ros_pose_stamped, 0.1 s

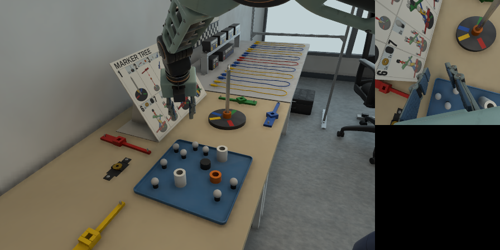R 658 -71 105, 29 -37 -88, -78 -62 0, 45. Base. Camera 188 477 491, 54 -66 -51, -79 -61 -5
pose: {position: {x: 0.6583, y: -0.0710, z: 0.1051}, orientation: {x: 0.874, y: -0.422, z: 0.217, w: 0.106}}
gripper: {position: 0.0448}
base: {forward: 0.0000, left: 0.0000, turn_left: 0.000}

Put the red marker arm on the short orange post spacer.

pose: {position: {x: 0.6865, y: -0.0105, z: 0.1071}, orientation: {x: 0.927, y: -0.295, z: 0.222, w: 0.073}}
base: {forward: -0.0002, left: -0.0003, turn_left: 0.000}
